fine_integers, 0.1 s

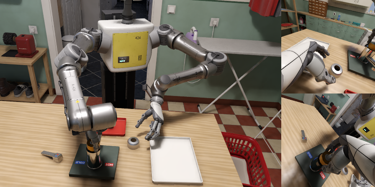R 671 -346 137, 0 0 -100, -100 -2 0, 50, tips 13 17 134, 26 84 136, 7 84 136, -11 46 61. L 597 -104 71, 12 -70 -71, -98 -17 0, 79, tips 11 -3 134, 26 -99 136, 6 -99 136, -11 -44 71. Base. Camera 1333 -453 773, -78 35 -52, 37 93 6
67104,-34621,13737,-22457,21950,88,5042,1312,1732,13400,2643,8381,13589,744,8407,13585,-1071,4649,6076,59723,-10394,7146,19304,-16177,7993,7939,1085,-348,13412,2553,-9928,13595,639,-9886,13552,-1076,-4381,7149,0,0,0

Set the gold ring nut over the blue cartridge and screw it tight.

67088,-34503,13798,-27182,15754,115,5657,1312,1532,13400,2543,8681,13589,743,8771,13583,-1071,4549,6676,59794,-10953,5631,19395,-16146,8011,8016,1085,-448,13412,2553,-9928,13495,643,-9865,13551,-1076,-4380,7128,11,1,3
